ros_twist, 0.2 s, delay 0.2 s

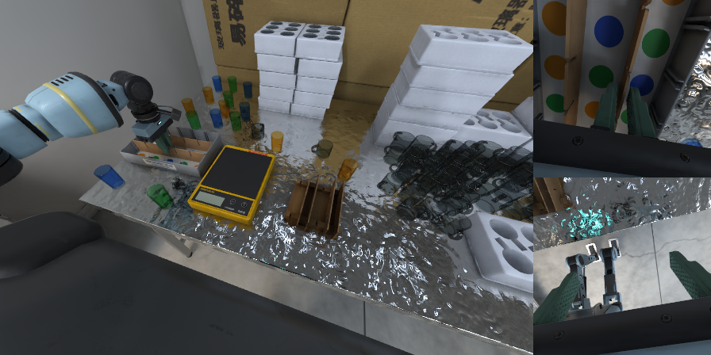R 327 -257 323, 0 0 -100, 0 -100 0, 110. L 545 495 46, -1 0 -100, -100 -6 1, 14. Base. Head 18 52. Camera 208 23 472, 59 19 -79, 30 -95 0

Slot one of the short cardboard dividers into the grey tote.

right_twist: {linear: {x: 0.000, y: 0.000, z: 0.000}, angular: {x: 0.00, y: 0.00, z: 0.00}}
right_gripper: {position: 0.110}
left_twist: {linear: {x: -0.001, y: -0.006, z: 0.084}, angular: {x: 0.00, y: 0.01, z: 0.02}}
left_gripper: {position: 0.014}
cmd_vel: {linear: {x: 0.000, y: 0.000}, angular: {z: 0.00}}
head: {pan: 0.00, tilt: 0.00}
